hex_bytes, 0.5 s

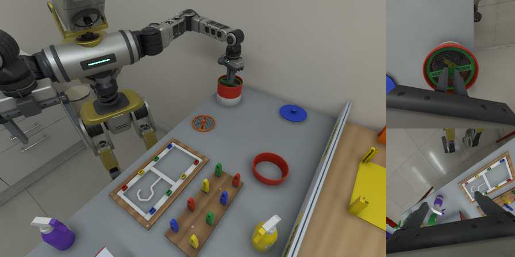R -375 361 379, 0 100 0, 86 0 52, 110. L 170 561 916, 0 100 0, -52 0 86, 13. Base. Camera 675, -2 70 72, 100 3 0

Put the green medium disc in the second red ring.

8008008008008008000008018018BA800800800FFF800800800
